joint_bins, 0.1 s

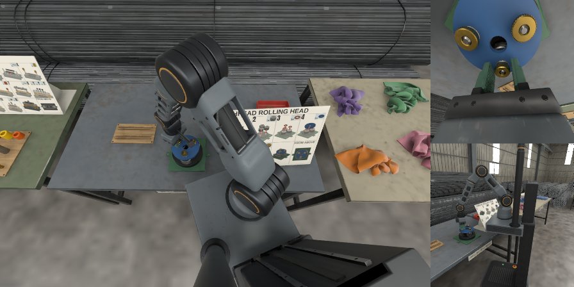R joints -27 35 119 0 26 167, 404 178 115, 0 0 -100, -65 76 0, 34. Torso joints 572. Base. Head -20 63. Camera 0 145 800, 43 -16 -89, -34 -94 0

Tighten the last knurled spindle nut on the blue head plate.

128 128 128 128 128 84 110 128 128 128 128 128 128
